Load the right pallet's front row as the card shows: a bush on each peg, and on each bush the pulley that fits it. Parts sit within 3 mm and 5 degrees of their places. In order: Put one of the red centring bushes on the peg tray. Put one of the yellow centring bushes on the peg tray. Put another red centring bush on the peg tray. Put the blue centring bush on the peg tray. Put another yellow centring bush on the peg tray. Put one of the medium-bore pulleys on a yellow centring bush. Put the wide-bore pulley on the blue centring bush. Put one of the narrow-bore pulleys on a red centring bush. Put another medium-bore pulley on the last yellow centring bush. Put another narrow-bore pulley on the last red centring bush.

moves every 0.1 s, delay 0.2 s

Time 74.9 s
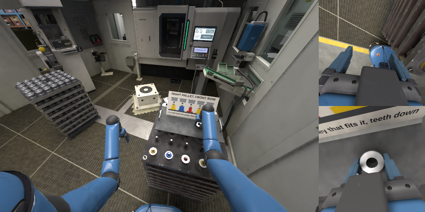C542 R585681389505598520597500476056e567633299 L429686357500600500600500493094e441650281

hold
R501496495
R502491489500501500500
R505489479500503500500
R508488469500505500500
R510489459500506500500
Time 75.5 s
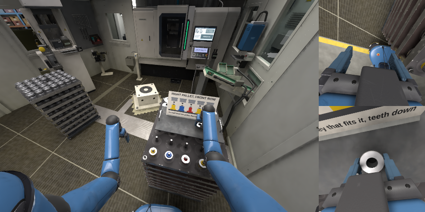C542 R585678386505598520597500475056e567636295 L429686357500600500600500493094e441650281

R512491452500506500500
R513494448500506500500
R513497448500507500500
R513500448500507500500
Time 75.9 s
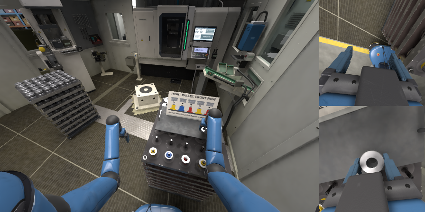C542 R590674367507598520594500467056e567646281 L429686357500600500600500493094e441650281

R513502448500507500500
R513503448500506500500
R513504448499506500500
R513506448499507500500
